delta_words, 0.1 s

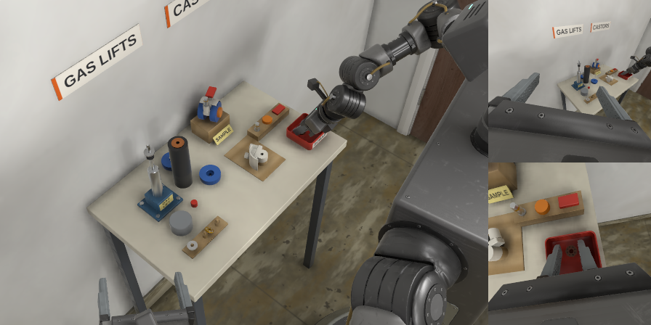R 156 1152 1055, -45 82 35, 62 0 79, 32. L -171 812 401, -27 20 94, 94 26 22, 110. Camera 1179, -1 78 63, 100 1 0

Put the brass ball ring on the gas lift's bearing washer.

R left 8 up 37 near 9 ccw 3 open 3 L right 0
